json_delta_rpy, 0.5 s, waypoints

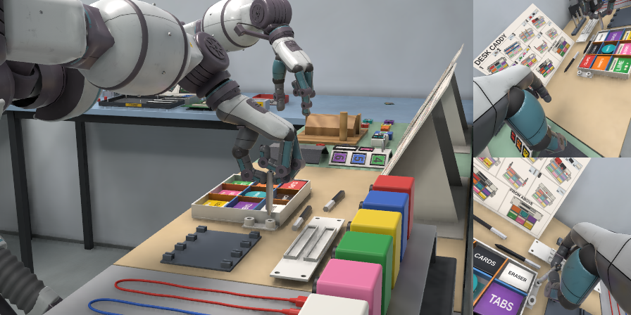R 716 -75 85, 4 0 -100, 100 -1 4, 0, tips 24 43 132, 27 70 135, 9 56 78. L 633 391 154, 0 0 -100, -81 59 0, 50, tips 21 -10 153, 21 -106 155, 9 -54 93. Base. Camera 1042 -1148 406, -33 91 -23, 94 34 -2

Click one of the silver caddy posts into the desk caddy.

{"right": {"position": {"x": 0.7, "y": -1.9, "z": -10.0}, "rotation": {"roll": 0.0, "pitch": -1.8, "yaw": 0.0}, "thumb": {"thumb_x": 1.2, "thumb_y": 6.5, "thumb_z": -2.7}, "index": {"index_x": 1.0, "index_y": -7.2, "index_z": -3.4}, "middle": {"middle_x": 0.0, "middle_y": 0.1, "middle_z": -0.1}}, "left": {"position": {"x": 0.2, "y": 1.0, "z": -0.8}, "thumb": {"thumb_x": 0.2, "thumb_y": 0.4, "thumb_z": 0.0}, "index": {"index_x": 0.0, "index_y": -0.3, "index_z": 0.0}, "middle": {"middle_x": 0.0, "middle_y": 0.0, "middle_z": 0.1}}, "base": {"forward": -0.1, "left": -0.8, "turn_left": 0.0}}
